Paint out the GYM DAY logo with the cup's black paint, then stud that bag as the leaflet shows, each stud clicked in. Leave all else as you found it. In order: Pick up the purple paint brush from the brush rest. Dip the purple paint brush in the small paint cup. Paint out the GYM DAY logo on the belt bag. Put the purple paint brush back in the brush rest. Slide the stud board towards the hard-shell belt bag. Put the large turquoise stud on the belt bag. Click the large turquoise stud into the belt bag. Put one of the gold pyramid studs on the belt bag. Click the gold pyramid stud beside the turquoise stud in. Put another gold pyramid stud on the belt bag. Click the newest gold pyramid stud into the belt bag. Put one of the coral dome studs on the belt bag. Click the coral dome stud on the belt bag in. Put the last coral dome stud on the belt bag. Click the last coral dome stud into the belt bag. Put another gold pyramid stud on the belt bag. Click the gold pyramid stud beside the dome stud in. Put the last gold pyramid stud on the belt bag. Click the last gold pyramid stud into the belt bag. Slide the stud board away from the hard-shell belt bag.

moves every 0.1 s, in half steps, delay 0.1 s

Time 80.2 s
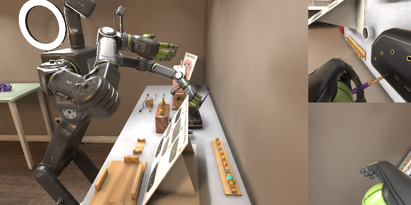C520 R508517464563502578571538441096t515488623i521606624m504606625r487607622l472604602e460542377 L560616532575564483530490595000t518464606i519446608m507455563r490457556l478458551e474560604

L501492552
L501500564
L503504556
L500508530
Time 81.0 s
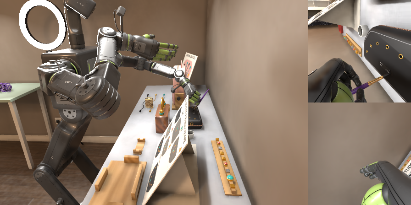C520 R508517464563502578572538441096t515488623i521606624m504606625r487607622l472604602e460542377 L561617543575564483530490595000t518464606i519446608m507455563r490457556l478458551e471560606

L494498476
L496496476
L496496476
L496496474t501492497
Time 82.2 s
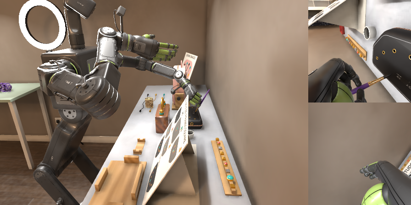C520 R508517464563502578572538441096t515488623i521606624m504606625r487607622l472604602e460542377 L560615536575564483530490595000t518464607i519446608m507455563r490457556l478458551e472559605

L503504556
L502508530
L498508500
L496504482
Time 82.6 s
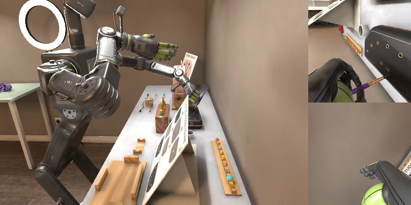C520 R508517464563502578572538441096t515488623i521606624m504606625r487607622l472604602e460542377 L561616545575564483530490595000t518464607i519446608m507455563r490457556l478458551e470560607

L496500476
L496496476e510494496
L496496476
L498496478
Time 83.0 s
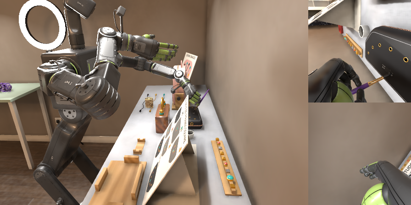C520 R508517464563502578572538441096t515488623i521606624m504606625r487607622l472604602e460542377 L561617541575564483530490595000t518464607i519446608m507455563r490457556l478458551e471560606

L496498476
L496498474
L496496474
L496496476
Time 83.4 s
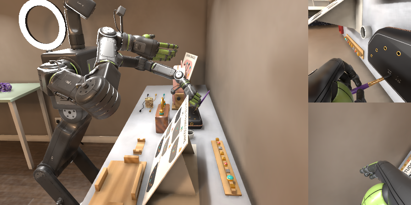C520 R508517464563502578572538441096t515488623i521606624m504606625r487607622l472604602e460542377 L560617536575564483530490595000t517465607i519446608m507455563r490457556l478458551e473560604

L496496478
hold
L498496494
hold
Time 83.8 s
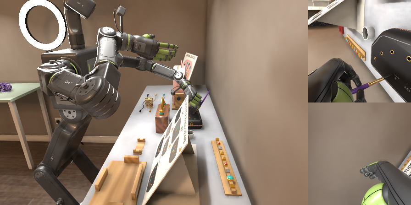C520 R508517464563502578571538441096t515488623i521606624m504606625r487607622l472604602e460542377 L560617532575564483530490595000t518465607i519446608m507455563r490457556l478458551e474560604

hold
L496486502500498498500
L496476510498496498500
L496480530494492498500
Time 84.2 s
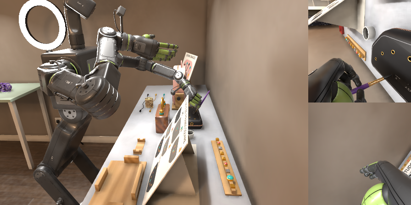C520 R508517464563502578572538441096t515488623i521606624m504606625r487607622l472604602e460542377 L560615533576563484529490595000t518465607i519446608m507455563r490457556l478458551e473559605

L497490546488490496500
L495494554486488494500
L497494552488488494500
L497496540492490496500
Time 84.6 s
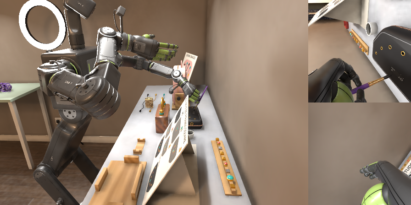C520 R508517464563502578572538441096t515488623i521606624m504606625r487607622l472604602e460542377 L560613541578560484522497598000t518465607i519446608m507455563r490457556l478458551e467559608

L498496526494492498500
L498496510
hold
L498498500
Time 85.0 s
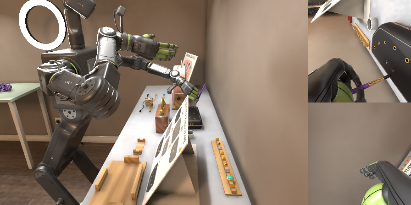C520 R508517464563502578572538441096t515488623i521606624m504606625r487607622l472604602e460542377 L560613548580558486516502599000t518465607i519446608m507455563r490457556l478458551e464559610

hold
hold
L498504498
L500512498
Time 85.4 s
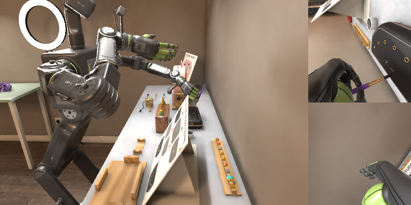C520 R508517464563502578571538441096t515488623i521606624m504606625r487607622l472604602e460542377 L560613548580558486516501599000t518465607i519446608m507455563r490457556l478458551e464560610

L502514498
L502510498
L500504498
hold
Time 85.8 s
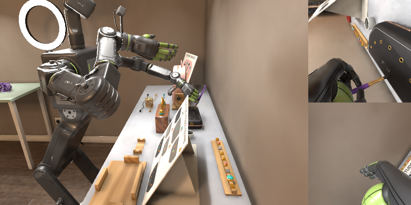C520 R508517464563502578572538441096t515488623i521606624m504606625r487607622l472604602e460542377 L561616548580558486516501599000t518465607i519446608m507455563r490457556l478458551e464562609

hold
L498498500
L498498498
L498496490e506496498
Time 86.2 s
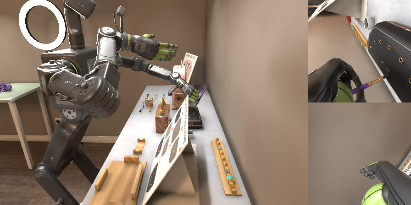C520 R508517464563502578572538441096t515488623i521606624m504606625r487607622l472604602e460542377 L561616548580558486516501599000t518465607i519446608m507455563r490457556l478458551e464562609

L498496480e510496496
L498496476e508498496
L496498474
L496496476
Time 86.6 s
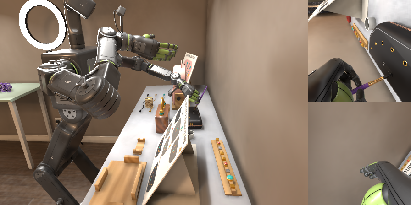C520 R508517464563502578572538441096t515488623i521606624m504606625r487607622l472604602e460542377 L561616545580558486516501599000t518465607i519446608m507455563r490457556l478458551e466561609

L496496476
L496496476
L496496476
L496496476
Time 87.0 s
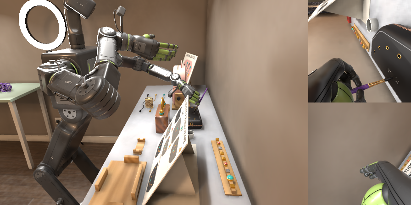C520 R508517464563502578572538441096t515488623i521606624m504606625r487607622l472604602e460542377 L560616539580558486516501599000t517465607i519446608m507455563r490457556l478458551e468561608

L496496478
L498490484
L498486496
L498486524
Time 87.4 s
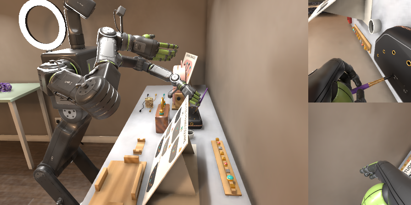C520 R508517464563502578572538441096t515488623i521606624m504606625r487607622l472604602e460542377 L560615536580558486516501599000t518465607i519446608m507455563r490457556l478458551e469560607

L501492550
L503498562
L503504556
L500508530
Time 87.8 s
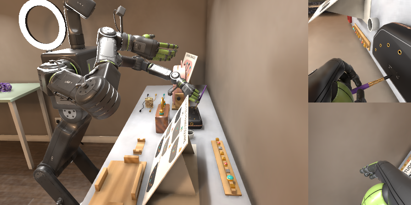C520 R508517464563502578572538441096t515488623i521606624m504606625r487607622l472604602e460542377 L561614546580558486516501599000t518465607i519446608m507455563r490457556l478458551e464561609

L498508502e504502498
L498504484t502491496e508498496
L496500476
L496498474
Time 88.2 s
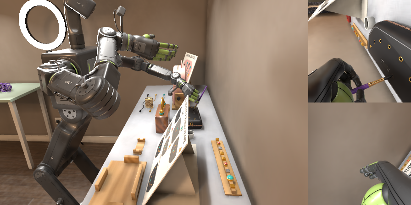C520 R508517464563502578572538441096t515488623i521606624m504606625r487607622l472604602e460542376 L561616547580558486517501599000t518465607i519446608m507455563r490457556l478458551e465561609

L496496476
L496496476
L496496476
L496496476
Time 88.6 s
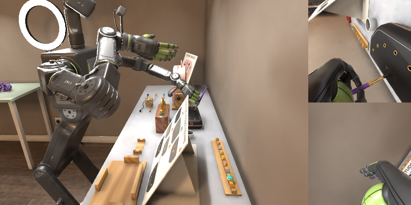C520 R508517464563502578572538441096t515488623i521606624m504606625r487607622l472604602e460542377 L560616542580558486516501599000t518465607i519446608m507455563r490457556l478458551e467561608

L496498476
L496496476
L496496478
L498490484
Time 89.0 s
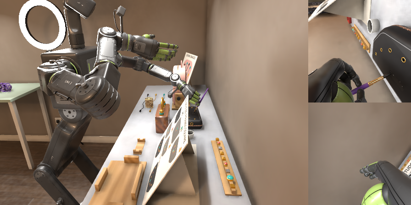C520 R508517464563502578572538441096t515488623i521606624m504606625r487607622l472604602e460542377 L560616537580558486516501599000t518465607i519446608m507455563r490457556l478458551e468561607

L496486494
L498486524
L501492552
L503498562
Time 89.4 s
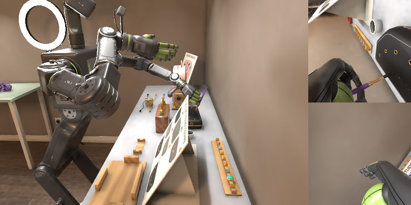C520 R508517464563502578572538441096t515488623i521606624m504606625r487607622l472604602e460542377 L560614539580558486516501599000t519465607i519446608m507455563r490457556l478458551e466560609

L503504556
L500508530e496502502
L498508500e504502498
L498502482e508502496
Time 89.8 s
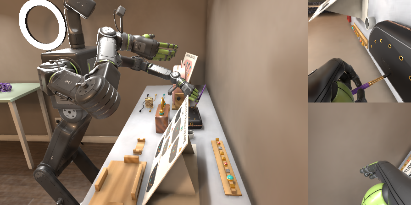C520 R508517464563502578572538441096t515488623i521606624m504606625r487607622l472604602e460542377 L560615549580559486517502599000t519465607i519446608m507455563r490457556l478458551e464560610

L496500476
L496496478
L496496476
L496498476
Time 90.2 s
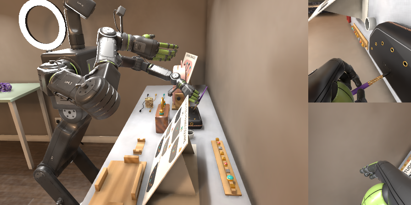C520 R508517464563502578572538441096t515488623i521606624m504606625r487607622l472604602e460542377 L560616544580558486516501599000t519465607i519446608m507455563r490457556l478458551e466561609

L498498476
L496498476
L496496476
L496496476
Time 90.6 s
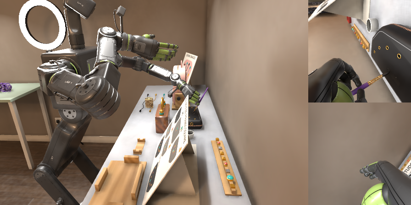C520 R508517464563502578572538441096t515488623i521606624m504606625r487607622l472604602e460542377 L560616540580558486516501599000t519465607i519446608m507455563r490457556l478458551e467561608

L496496478
L496496486
hold
hold
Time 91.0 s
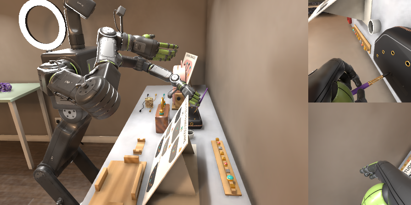C520 R508517464563502578571538441096t515488623i521606624m504606625r487607622l472604602e460542377 L560615536580558486516501599000t519465607i519446608m507455563r490457556l478458551e469560607

hold
L498492496
L498486498
L504486522
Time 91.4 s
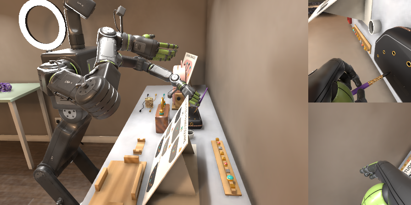C520 R508517464563502578572538441096t515488623i521606624m504606625r487607622l472604602e460542377 L559615536580558486516501599000t519465607i519446608m507455563r490457556l478458551e469560607

L509492548
L507498558
L505504552e488500506
L500508526
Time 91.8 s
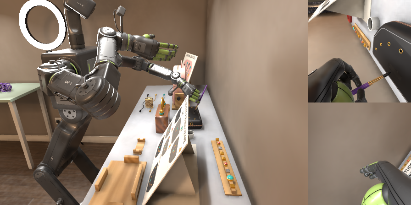C520 R508517464563502578572538441096t515488623i521606624m504606625r487607622l472604602e460542377 L561614544580558486516501599000t519465607i519446608m507455563r490457556l478458551e466560609

L500506498
L498504480
L496500474
L494498474
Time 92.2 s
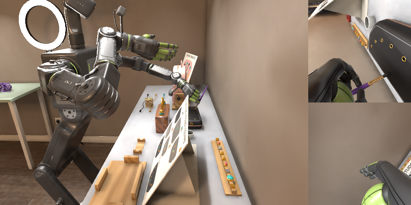C520 R508517464563502578572538441096t515488623i521606624m504606625r487607622l472604602e460542376 L562616545580558486517501599000t518465607i519446608m507455563r490457556l478458551e466561608

L496496474
L496496474
L496496472
L496498474
